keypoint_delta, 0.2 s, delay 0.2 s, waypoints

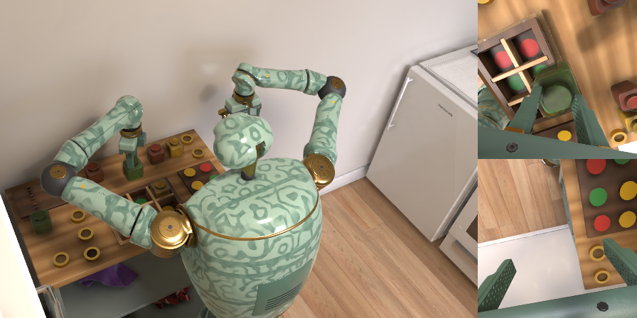R 120 1173 1316, 0 100 0, -85 0 -52, 110. L -222 1192 1140, 0 100 1, 9 -1 100, 39. Base. Camera 2238, 7 71 70, 100 -10 0

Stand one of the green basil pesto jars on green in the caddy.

R500500499499499501499499501 L525541467498500460504500538 B500500499
